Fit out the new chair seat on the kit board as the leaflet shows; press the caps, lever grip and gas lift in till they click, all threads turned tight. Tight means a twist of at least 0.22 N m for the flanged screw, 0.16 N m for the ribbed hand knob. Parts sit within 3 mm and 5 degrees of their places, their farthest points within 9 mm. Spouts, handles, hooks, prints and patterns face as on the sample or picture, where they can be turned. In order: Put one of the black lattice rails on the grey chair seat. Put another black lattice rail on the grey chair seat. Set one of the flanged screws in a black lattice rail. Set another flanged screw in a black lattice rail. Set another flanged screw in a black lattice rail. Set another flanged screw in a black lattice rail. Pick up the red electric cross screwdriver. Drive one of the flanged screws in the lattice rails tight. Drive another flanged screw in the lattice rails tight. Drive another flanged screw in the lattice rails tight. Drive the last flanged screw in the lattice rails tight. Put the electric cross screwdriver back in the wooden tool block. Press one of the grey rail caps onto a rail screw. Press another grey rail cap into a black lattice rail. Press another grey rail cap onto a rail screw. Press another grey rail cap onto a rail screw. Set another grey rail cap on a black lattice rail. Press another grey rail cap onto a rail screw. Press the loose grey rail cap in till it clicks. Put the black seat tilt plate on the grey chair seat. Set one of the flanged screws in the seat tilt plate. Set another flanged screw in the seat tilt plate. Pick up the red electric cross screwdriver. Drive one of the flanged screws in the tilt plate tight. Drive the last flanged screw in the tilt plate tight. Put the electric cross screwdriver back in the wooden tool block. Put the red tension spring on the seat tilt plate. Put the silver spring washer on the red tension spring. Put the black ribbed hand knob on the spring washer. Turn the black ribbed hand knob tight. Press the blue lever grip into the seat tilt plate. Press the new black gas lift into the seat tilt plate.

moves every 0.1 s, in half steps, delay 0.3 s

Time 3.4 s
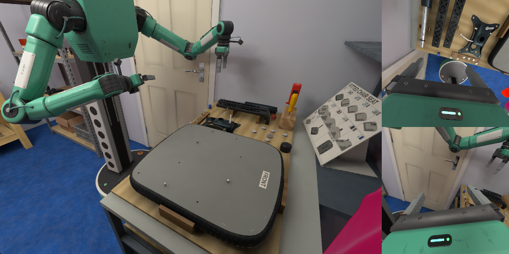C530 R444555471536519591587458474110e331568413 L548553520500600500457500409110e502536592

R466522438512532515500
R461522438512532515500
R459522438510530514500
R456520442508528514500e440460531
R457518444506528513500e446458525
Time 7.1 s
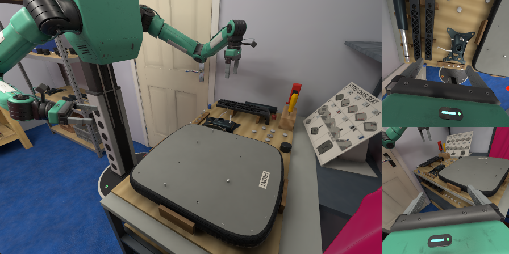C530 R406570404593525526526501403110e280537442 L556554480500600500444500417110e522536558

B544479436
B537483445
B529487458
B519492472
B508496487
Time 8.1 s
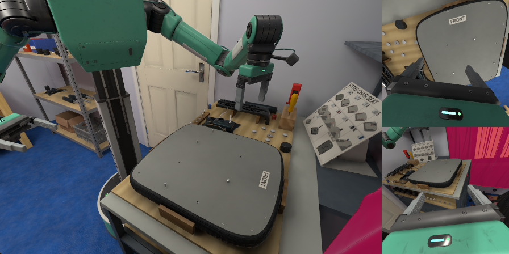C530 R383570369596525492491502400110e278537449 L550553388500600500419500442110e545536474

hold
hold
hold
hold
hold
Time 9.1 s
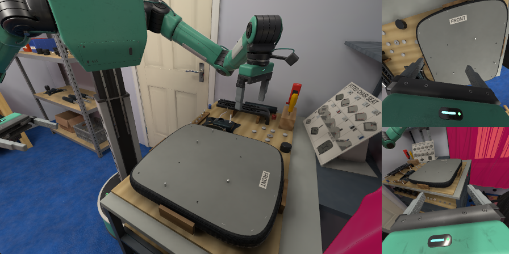C530 R383570369596525492491501400110e278537449 L550553388500600500419500442110e545536474

L498498503
L498496503e505494503
hold
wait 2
L501488503500500500460e506488499
L501476506500500500460e514476504
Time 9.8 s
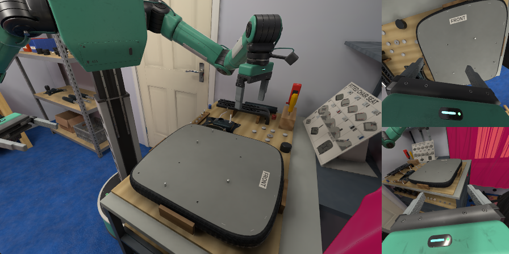C530 R383570369596525492491501400110e278537449 L550553389500600500419500442110e546535474

L504472519500498500460e522470518
L507480538500496500465e526468540
L515500562500494500500e534460574
L521522582500492500500e536452603
L527534595500490500500e532448617
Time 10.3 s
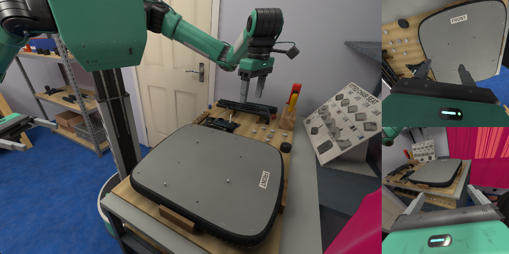C530 R383570369596525492491502400110e278537449 L551549391500600500419500441059e548531476

L527536600499490502500e519460616
L525538599499490502500
L523538598500490500500
L524538596500490500500
L525538599500490500500
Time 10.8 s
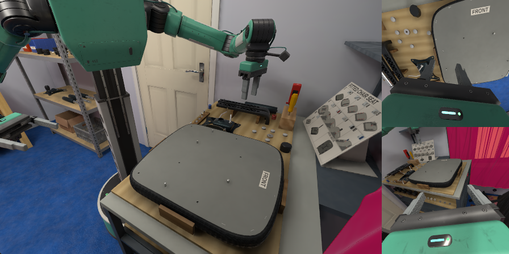C530 R383570369596525492491501400110e278537449 L557556413500600500424500435054e556520502

L525538599500490500500
L525536599500490500500
L524538596498492499500
L526538597500492500500
L523538598500490500500
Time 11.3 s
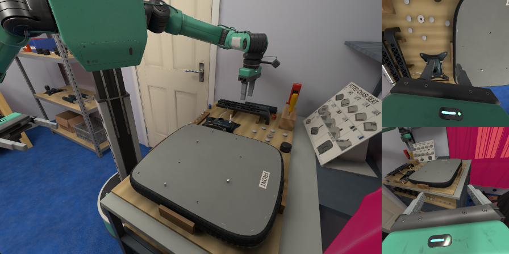C530 R383570369596525492491501400110e278537449 L563567439500600500431500428054e553512529

L523538598500490500500
L522538599500490500500
L525536599500490500500
L523536598500490500500
L523538598500490500500
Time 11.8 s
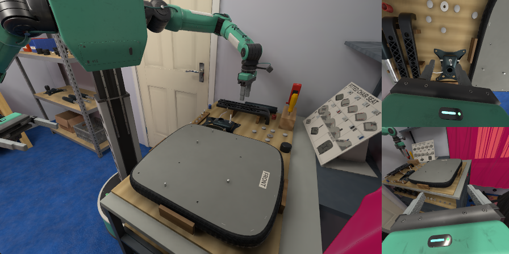C530 R383570369596525492491501400110e278537448 L570578464500600499437499423054e547495549

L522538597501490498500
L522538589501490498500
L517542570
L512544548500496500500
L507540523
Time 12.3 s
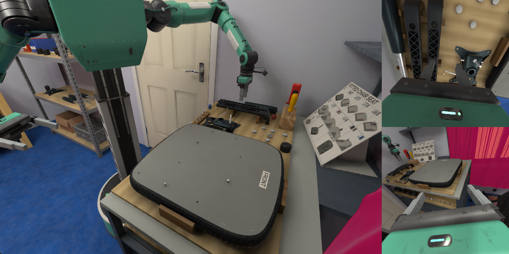C530 R383570369596525492491501400110e278537448 L576589490500600499444499417054e543478556

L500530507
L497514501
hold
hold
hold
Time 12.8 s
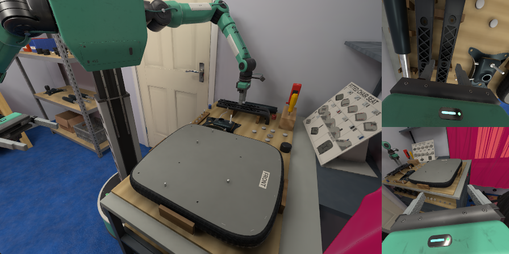C530 R383570369596525492491501400110e278537448 L578599498500600499447499415054e543479556

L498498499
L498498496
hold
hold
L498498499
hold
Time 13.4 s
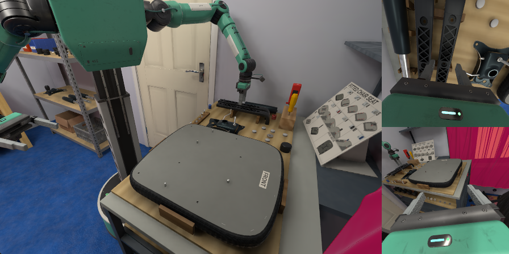C530 R383570369596525492491501400110e278537448 L578599498500600499447499415054e543480556

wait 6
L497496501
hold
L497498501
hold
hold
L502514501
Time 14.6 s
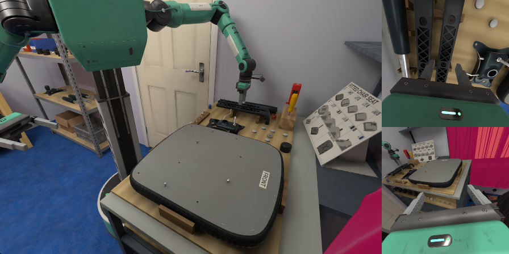C530 R383570369596525492491501400110e278537448 L578599498500600499447499415054e543480556

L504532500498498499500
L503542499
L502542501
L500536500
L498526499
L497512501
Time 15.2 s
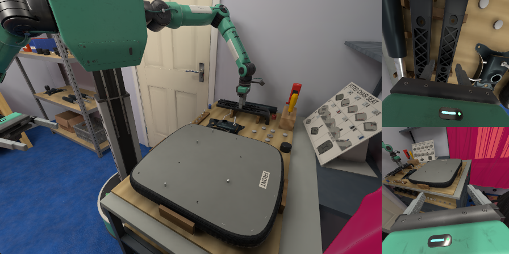C530 R383570369596525492491501400110e278537448 L579606498500600498448499415054e544484555

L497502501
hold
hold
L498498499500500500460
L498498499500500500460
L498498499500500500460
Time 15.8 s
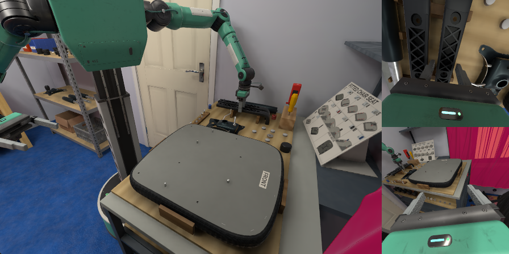C530 R383570369596525492491501400110e278537448 L579611498500600498448499415054e545489554

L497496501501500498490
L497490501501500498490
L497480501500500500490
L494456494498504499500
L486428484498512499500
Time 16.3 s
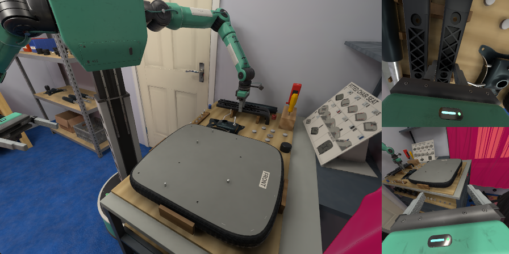C530 R383570369596525492491501400110e278537448 L579611498501600499448499415041e545489554

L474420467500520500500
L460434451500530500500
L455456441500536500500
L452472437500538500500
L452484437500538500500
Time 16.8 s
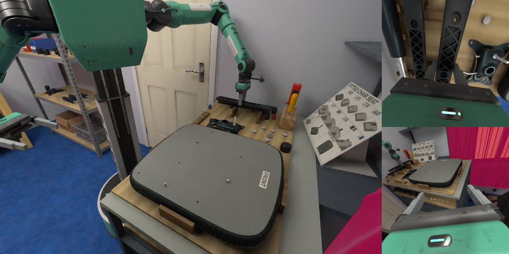C530 R383570369596525492491501400110e278537448 L576597493501600499439499421041e543481556

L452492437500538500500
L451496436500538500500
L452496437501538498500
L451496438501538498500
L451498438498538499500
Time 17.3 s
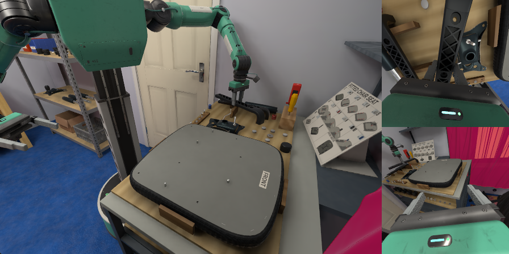C530 R383570369596525492491501400110e278537448 L564592476500600499415499447041e544485554

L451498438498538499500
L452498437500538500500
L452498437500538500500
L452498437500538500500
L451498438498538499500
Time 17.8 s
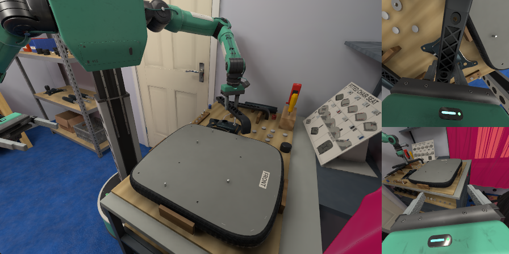C530 R383570369596525492491501400110e278537448 L552591460501600499402501480041e547500548

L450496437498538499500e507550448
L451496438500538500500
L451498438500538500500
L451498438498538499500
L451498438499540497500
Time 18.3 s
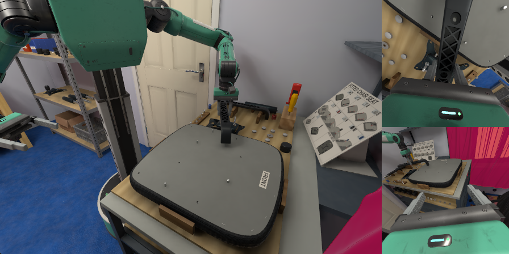C530 R383570369596525492491501400110e278537448 L540591443501600498401501515041e549516536

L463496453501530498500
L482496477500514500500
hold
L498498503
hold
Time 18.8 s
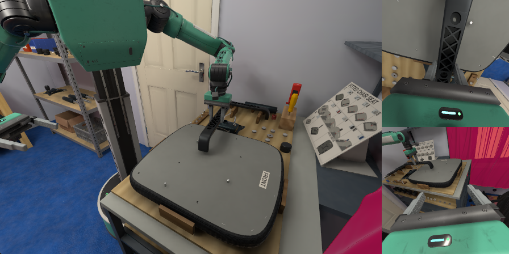C530 R383570369596525492491501400110e278537448 L529591428502600499411502545041e549528520

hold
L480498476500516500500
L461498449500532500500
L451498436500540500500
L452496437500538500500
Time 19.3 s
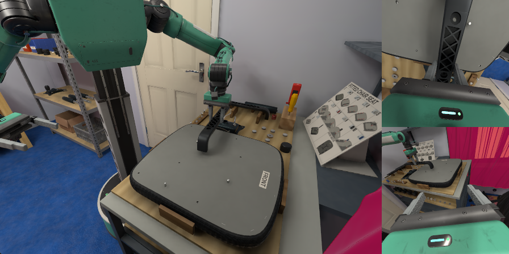C530 R383570369596525492491501400110e278537449 L529591428501600498411502546041e549529520

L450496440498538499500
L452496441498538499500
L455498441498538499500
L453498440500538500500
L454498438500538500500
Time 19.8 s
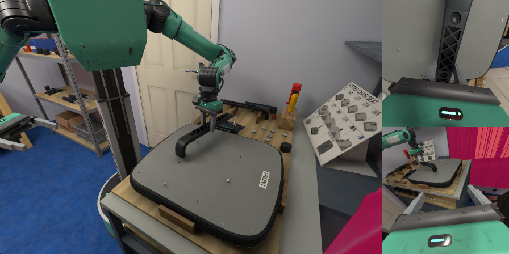C530 R383570369596525492491501400110e278537448 L517591412501600498433502574041e548536502

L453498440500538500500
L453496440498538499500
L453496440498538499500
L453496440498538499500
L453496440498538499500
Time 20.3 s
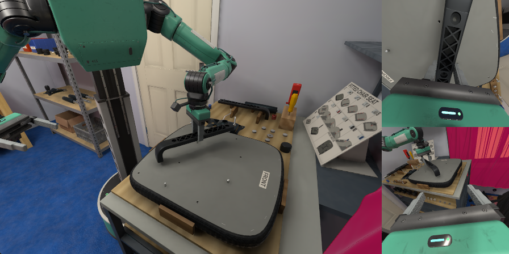C530 R383570369596525492491501400110e278537449 L505591395501600499463502593041e544540482

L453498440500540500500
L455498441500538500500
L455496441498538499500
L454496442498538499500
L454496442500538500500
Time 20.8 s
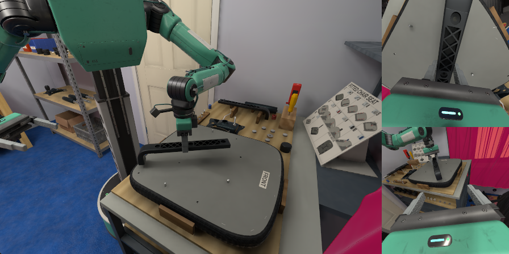C530 R383570369596525492491501400110e278537449 L493591378501600498498502600041e538540463

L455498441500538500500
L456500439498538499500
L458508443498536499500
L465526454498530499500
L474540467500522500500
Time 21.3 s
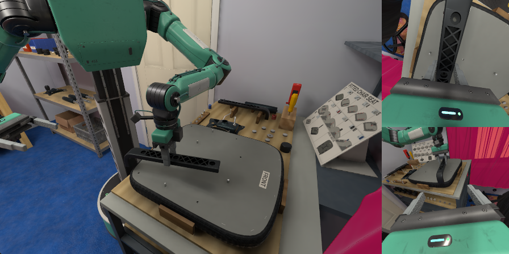C530 R383570369596525492491502400110e278537449 L481591362501600498533501594041e529538445

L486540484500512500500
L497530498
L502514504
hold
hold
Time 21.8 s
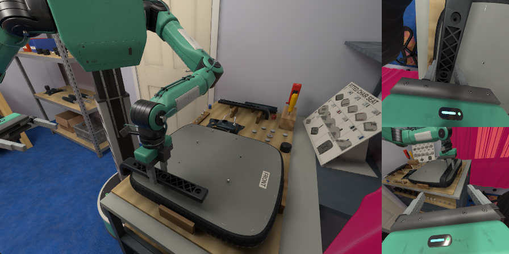C530 R383570369596525492491502400110e278537449 L474600352502600498552501585041e519538434

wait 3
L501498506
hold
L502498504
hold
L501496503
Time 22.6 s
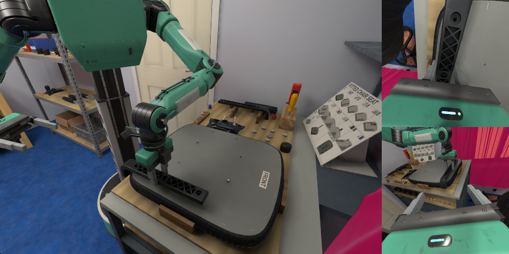C530 R383570369596525492491502400110e278537449 L474601352502600498552501586041e519539435

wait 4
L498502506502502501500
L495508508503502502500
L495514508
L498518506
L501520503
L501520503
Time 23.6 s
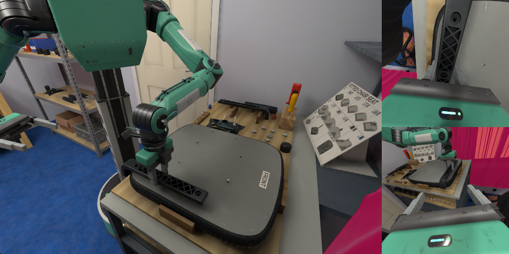C530 R383570369596525492491502400110e278537449 L474602353501600499553500585041e519539435

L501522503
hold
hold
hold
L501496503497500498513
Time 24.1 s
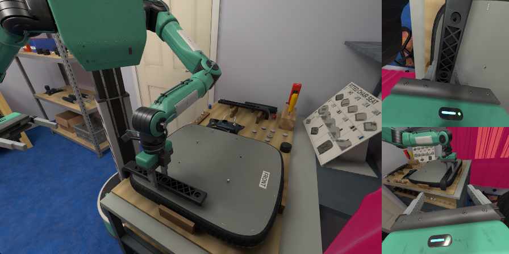C530 R383570369596525492491501400110e278537449 L474606354502600499553500585041e517541435

hold
hold
hold
L501496503
L501482503
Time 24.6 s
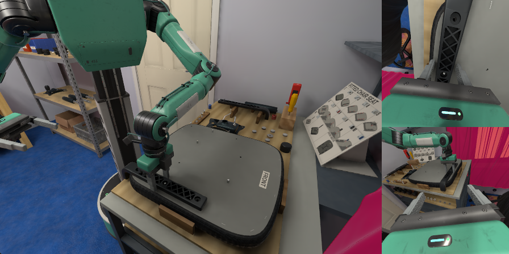C530 R383570369596525492491501400110e278537449 L474607353500600500553500585054e517541435

L501466506
L511460516e525482506
L522464533
L540474556
L552486575
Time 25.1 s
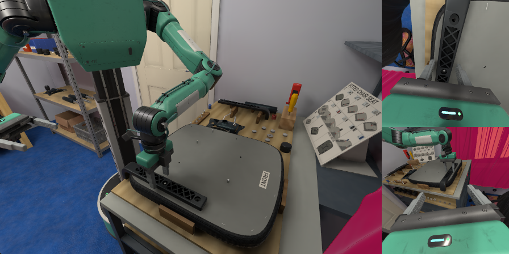C530 R383570369596525492491502400110e278537449 L474603354501600499553500585054e518540435

L560494588502498501500
L563494592
L563494595
L563494595
L564494593
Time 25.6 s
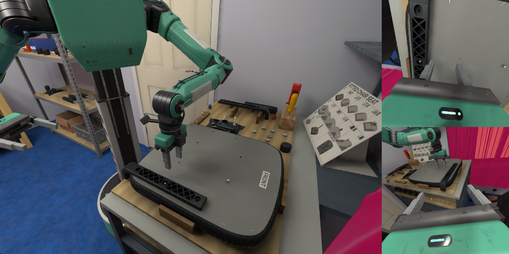C530 R383570369596525492491501400110e278537449 L486598371501600499552500585054e532538449

L564496593
L564496593
L564496593
L564494593
L563496592
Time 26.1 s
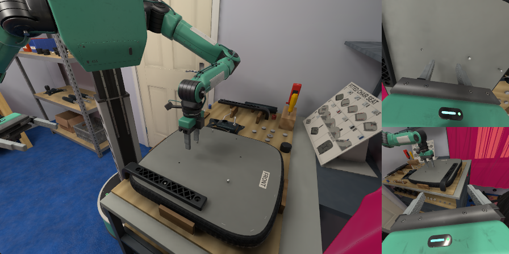C530 R383570369596525492491501400110e278537449 L501597393501600499552500586054e546535474

L563494592
L563494592
L563494592
L564496593
L563496595
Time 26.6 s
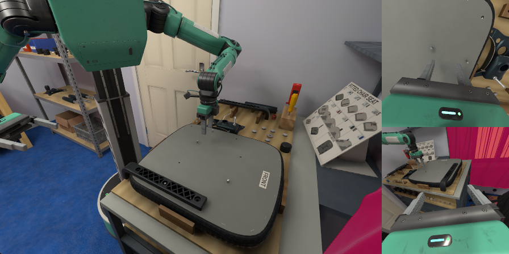C530 R383570369596525492491501400110e278537449 L519596419500600499552500585054e553526502

L562494593
L563494592
L563494592
L563494592
L563494592
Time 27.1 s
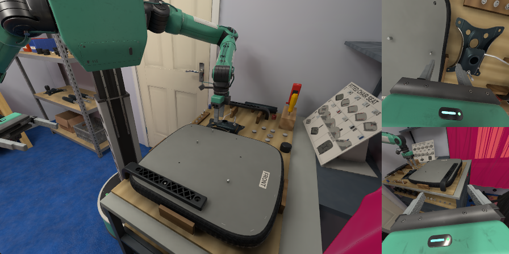C530 R383570369596525492491501400110e278537448 L536595444500600500552500585054e553512528

L563494592
L563494592
L563494592
L561494591
L560494592
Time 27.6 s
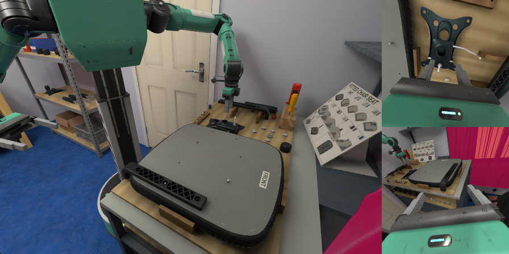C530 R383570369596525492491501400110e278537448 L553594468500600500552500585054e548495547

L562494593
L563494592
L562494589e479474525
L559496587
L555498582500498500500
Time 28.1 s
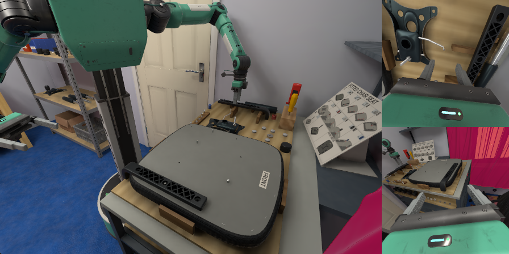C530 R383570369596525492491501400110e278537448 L569594492500600500552501585054e541481558

L542512564
L528522542
L513530520
L503526507
L498514499
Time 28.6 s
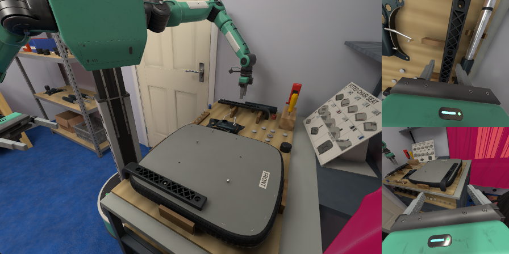C530 R383570369596525492491501400110e278537448 L583595512499600499551501586054e537476563

L497502501
hold
hold
hold
hold
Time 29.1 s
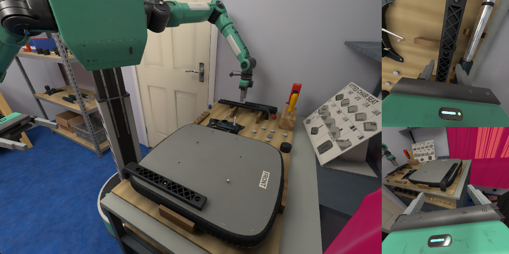C530 R383570369596525492491501400110e278537448 L584600514499600499551501586054e539478561

L497498498
L496498495
hold
hold
hold
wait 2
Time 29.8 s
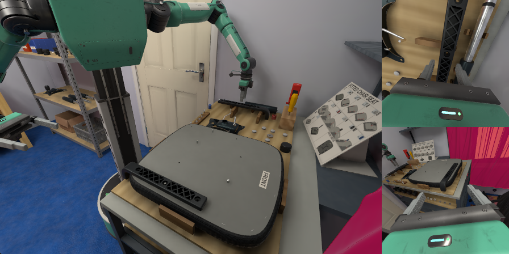C530 R383570369596525492491501400110e278537448 L584600513499600500551501586054e539479561

hold
L499514502
L501530503
L501538503
L500538500
L498532499
L498524499
L497512501
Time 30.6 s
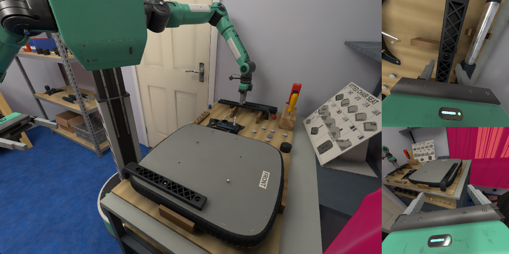C530 R383570369596525492491501400110e278537448 L584606514499600500551501586054e541481559

hold
hold
hold
L497496501500500500460
L498498499500500500460
L498498499500500500460
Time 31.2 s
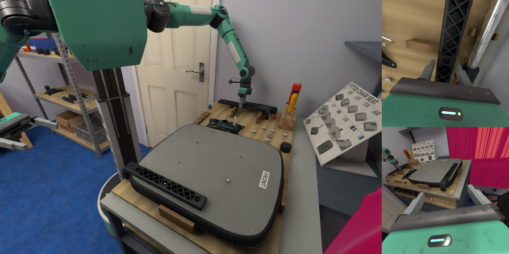C530 R383570369596525492491501400110e278537448 L584611513499600499551501586054e543485557

L498498499500500500490
L497492501500500500490
L497480501500500500490
L494458494500494500500
L486436484500484500500
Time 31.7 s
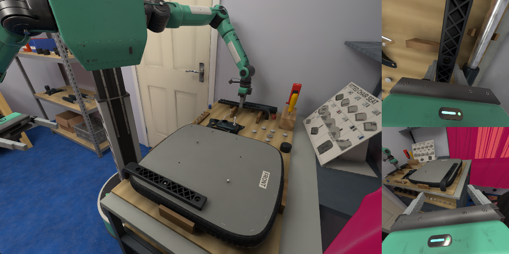C530 R383570369596525492491501400110e278537448 L584611513499600500551501586041e543485557

L478432474501472498500
L473448468500464500500
L472468466500462500500
L472482466500462500500
L470488465500462500500
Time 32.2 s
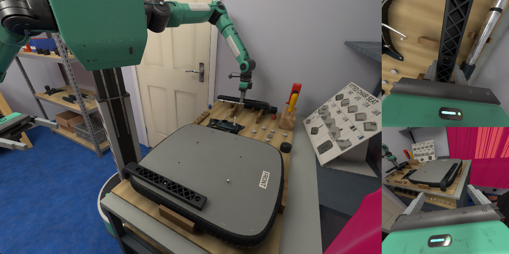C530 R383570369596525492491501400110e278537448 L582600511499600500541500591041e539479560

L470490465498460499500
L470492465498460499500
L469494466500462500500
L469496466500462500500
L470498465500460500500
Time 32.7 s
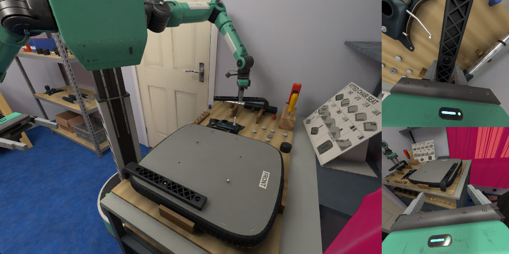C530 R383570369596525492491501400110e278537448 L575595502499600500506500600041e539478561

L470498465500462500500
L470498465500462500500
L470496465500460500500
L470498465500460500500
L470498465498462499500
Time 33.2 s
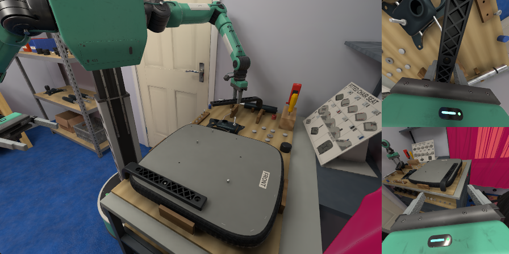C530 R383570369596525492491501400110e278537448 L568595493499600500471500596041e541480559

L469498466498462499500
L469496466500460500500
L472496466500460500500
L477496473500470500500
L487498487500486500500
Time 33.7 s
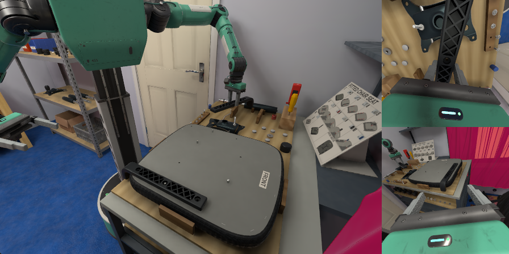C530 R383570369596525492491501400110e278537448 L560595483500600500439500579041e543484556

L495498497500496500500
hold
hold
hold
hold
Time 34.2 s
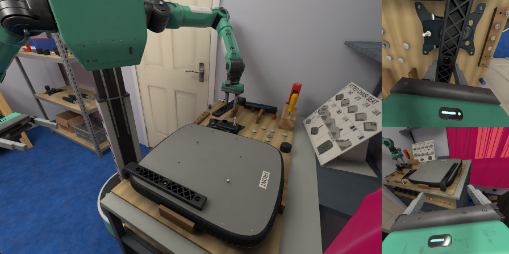C530 R383570369596525492491501400110e278537448 L556595478500600500423500564041e544487554

L498498503
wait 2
L497496501
hold
L497496498500496500500
L488496485500484500500
L477498473500470500500
L469498466500462500500
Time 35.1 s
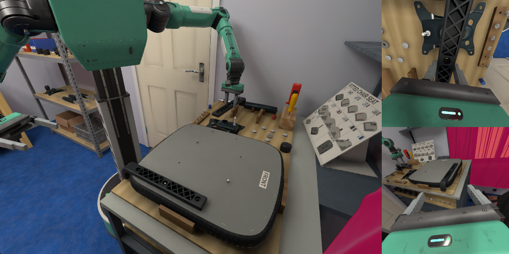C530 R383570369596525492491501400110e278537448 L556595478500600500423500564041e544487554

L470498465500460500500
L470496465500462500500
L470496465500462500500
L469498466500462500500
L469498466500460500500
